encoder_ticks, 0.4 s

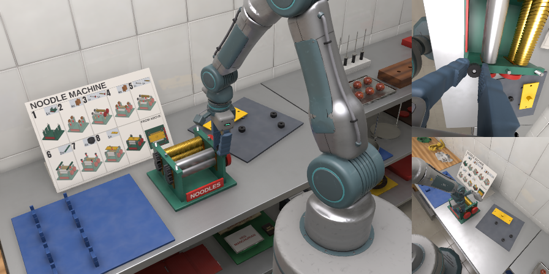R joints 3 18 127 -3 31 112, 462 -28 143, 8 -3 -100, 92 -39 8, 23. Torso joints 233. Base. Camera -325 705 928, 62 -54 -57, -68 -73 -5
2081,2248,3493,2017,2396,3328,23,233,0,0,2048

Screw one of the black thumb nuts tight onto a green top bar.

2074,2249,3489,1980,2411,3588,0,233,0,0,2048
